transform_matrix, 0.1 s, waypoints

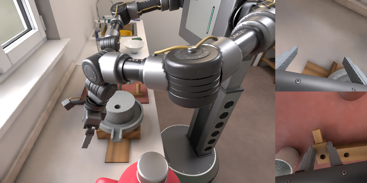R 504 -145 39, -1 0 -100, -99 10 1, 29. L 668 260 173, 40 0 -92, 0 -100 0, 110. Base. Camera 574 677 659, -19 -76 -62, -97 23 0
right matrix: -0.104 -0.995 -0.006 0.504 -0.995 0.104 -0.002 -0.145 0.002 0.006 -1.000 0.039; gripper: 0.029
left matrix: 0.916 0.000 0.402 0.668 -0.001 -1.000 0.003 0.260 0.402 -0.003 -0.916 0.173; gripper: 0.110
base: 0.000 0.000 0.000

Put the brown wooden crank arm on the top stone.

right matrix: -0.054 -0.999 -0.008 0.504 -0.999 0.054 0.001 -0.143 0.000 0.008 -1.000 0.056; gripper: 0.000
left matrix: 0.915 -0.005 0.403 0.667 -0.005 -1.000 -0.001 0.260 0.403 -0.001 -0.915 0.174
base: 0.000 0.000 0.001
